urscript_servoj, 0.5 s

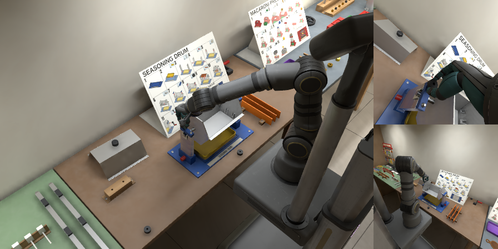R joints -18 1 21 118 -41 43 75, 417 199 188, -2 1 -100, 98 -18 -2, 8, tips 12 25 104, 13 55 105, 6 37 53. Torso joints 518. Base. Camera -241 804 1116, 50 -48 -72, -69 -72 -1
servoj([-0.3122, 0.0158, 0.3645, 2.0663, -0.7127, 0.7505, 1.3158])
rq_move(228)
set_thumb([0.012, 0.025, 0.104])
set_index([0.013, 0.055, 0.105])
set_middle([0.006, 0.037, 0.053])
set_torso([0.518])
set_base([0.000, 0.000, 0.0000])

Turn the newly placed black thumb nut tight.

servoj([-0.4978, 0.5058, 0.3158, 1.4435, -0.6199, 1.6871, 2.3824])
rq_move(255)
set_thumb([0.014, 0.037, 0.100])
set_index([0.015, 0.042, 0.101])
set_middle([0.005, 0.037, 0.053])
